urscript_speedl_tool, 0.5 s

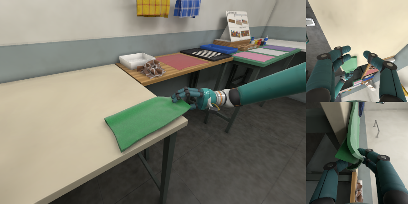R 86 266 397, -100 5 -3, -5 -100 -4, 0, tips 0 -9 144, 12 8 145, -12 10 145. L -306 137 128, 15 86 48, -53 -34 78, 30, tips 0 24 146, 12 -23 147, -12 -23 147. Base. Head -33 34. Camera 1062, 0 56 83, 100 0 0

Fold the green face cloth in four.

speedl(in_tool([0.008, 0.038, 0.009, 0.42, 0.00, -0.29]), a=5) # right
rq_move(255) # right
set_thumb([0.000, 0.000, 0.000]) # right
set_index([0.000, 0.000, 0.000]) # right
set_middle([0.000, 0.000, 0.000]) # right
speedl(in_tool([0.000, 0.000, 0.000, 0.00, 0.00, 0.00]), a=5) # left
rq_move(194) # left
set_thumb([0.000, 0.000, 0.000]) # left
set_index([0.000, 0.000, 0.000]) # left
set_middle([0.000, 0.000, 0.000]) # left
set_base([0.000, 0.000, 0.000])
set_head([0.00, 0.00])
